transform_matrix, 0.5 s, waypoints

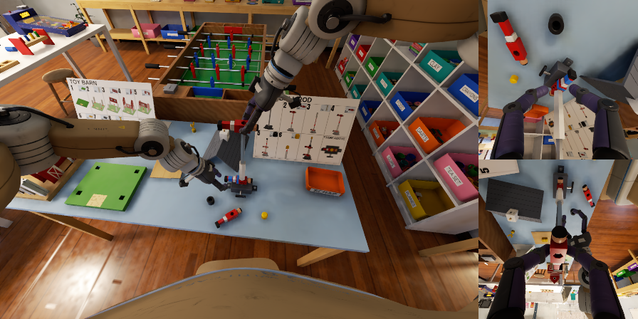R 459 -36 358, 7 43 -90, -99 16 -1, 16, tips 0 -17 145, 0 16 146. L 424 43 130, 20 -42 -89, 90 43 0, 33, tips 0 26 146, 0 -24 146. Base. Head -3 52. Camera 95 -3 679, 61 -4 -79, -6 -100 0
right matrix: -0.138 -0.988 0.073 0.459 -0.889 0.156 0.431 -0.036 -0.437 -0.005 -0.899 0.358; gripper: 0.016; thumb: 0.000 -0.017 0.145; index: 0.000 0.016 0.146
left matrix: -0.384 0.901 0.199 0.424 0.800 0.433 -0.415 0.043 -0.460 0.000 -0.888 0.130; gripper: 0.033; thumb: 0.000 0.026 0.146; index: 0.000 -0.024 0.146
base: 0.000 0.000 0.000
head: -0.057 0.912

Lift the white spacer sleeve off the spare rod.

right matrix: -0.138 -0.988 0.070 0.428 -0.889 0.155 0.431 -0.067 -0.436 -0.003 -0.900 0.429; gripper: 0.001; thumb: 0.000 0.002 0.136; index: 0.000 -0.013 0.131
left matrix: -0.313 0.934 0.172 0.452 0.822 0.357 -0.443 -0.024 -0.475 0.003 -0.880 0.135; gripper: 0.025; thumb: 0.000 0.021 0.146; index: 0.000 -0.021 0.146
